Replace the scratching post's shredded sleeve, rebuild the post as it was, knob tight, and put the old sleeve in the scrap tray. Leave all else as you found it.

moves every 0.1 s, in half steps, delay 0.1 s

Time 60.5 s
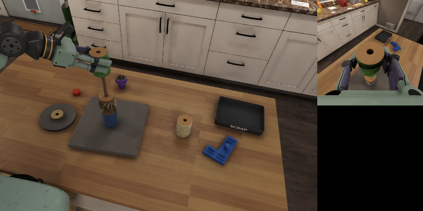C548 R458612403579550536542500409057e346631338

R483450535500488498500
R478478550500482500500
R469510569500472500500
R460538581502464500500e494492482
R463566576502462500500e488506483
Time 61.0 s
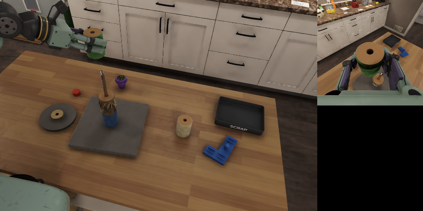C548 R453605416572550548556500417057e350622338

R468588566500462500500e484520488
R472602559500462500500e484520488
R472604557502462500500e489518495
R472600555502462500500e495516505
R472602557500462500500e499524520
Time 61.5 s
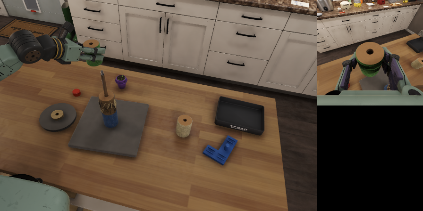C548 R444629433551550570581500441057e347626336

R472600557500462500500e505530532
R472600559500462500500e510526537
R473598561500462500500
R473598561500462500500
R473596561500462500500
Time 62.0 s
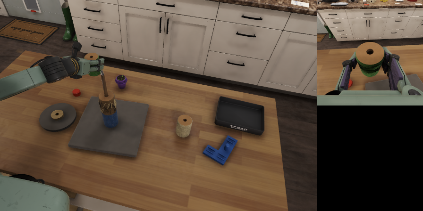C548 R437654450525550583596500471057e349632344

R473598559500464500500
R481596547500472500500e525540549
R486592532500480500500e520530536
R492568515e513524522
R499544504500496500500e502520509
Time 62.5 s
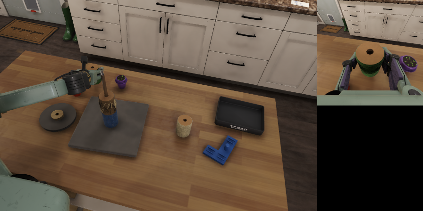C548 R431679462504550587600500496057e355642357

R500520498
R500508498
hold
hold
R500512500
R500524498
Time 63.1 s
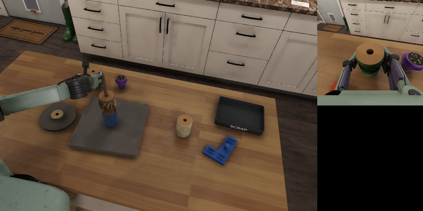C548 R431683462503550587600500497057e355645358

R500524500
R500516500
hold
R500502500500500500522
R500500500
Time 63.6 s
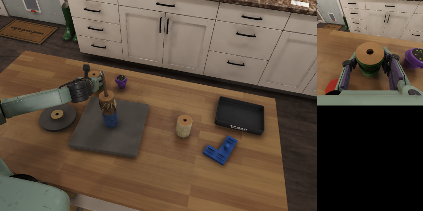C548 R432687462503550587600500497057e355648359

hold
hold
hold
hold
hold
